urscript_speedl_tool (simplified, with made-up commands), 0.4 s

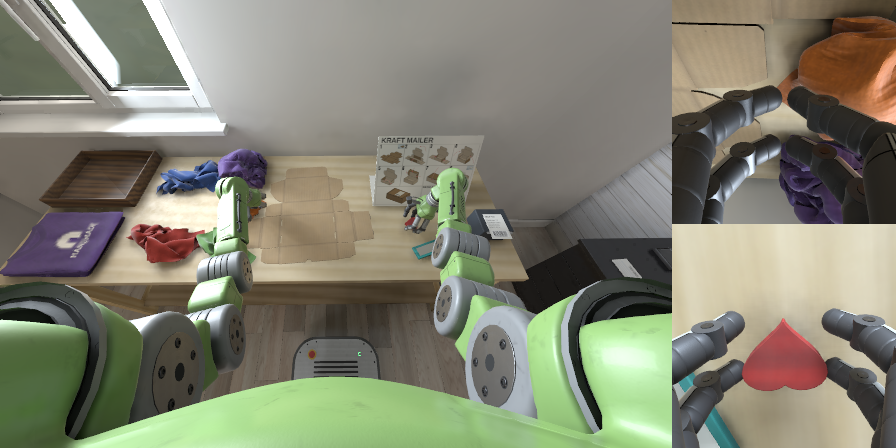R 309 785 496, -27 96 1, 9 1 100, 48, tips 18 -32 147, 18 32 147, -18 35 147, -18 -35 147. L -335 765 582, -4 88 47, -100 0 -8, 3, tips 18 9 147, 18 -9 147, -18 -9 146, -18 9 146. Base. Head 0 58. Camera 1635, 0 85 53, 100 0 0

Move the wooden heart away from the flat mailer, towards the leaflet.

right: speedl(in_tool([-0.022, 0.006, 0.070, 0.00, 0.00, 0.01]), a=5)
right: rq_move(157)
right: set_thumb([0.000, 0.000, 0.000])
right: set_index([0.000, 0.000, 0.000])
right: set_middle([0.000, -0.006, -0.003])
right: set_ring([0.000, 0.007, -0.003])
left: speedl(in_tool([0.000, 0.000, 0.000, 0.00, 0.00, 0.00]), a=5)
left: rq_move(250)
left: set_thumb([0.000, 0.000, 0.000])
left: set_index([0.000, 0.000, 0.000])
left: set_middle([0.000, 0.000, 0.000])
left: set_ring([0.000, 0.000, 0.000])
set_base([0.000, 0.000, 0.000])
set_head([0.00, 0.00])
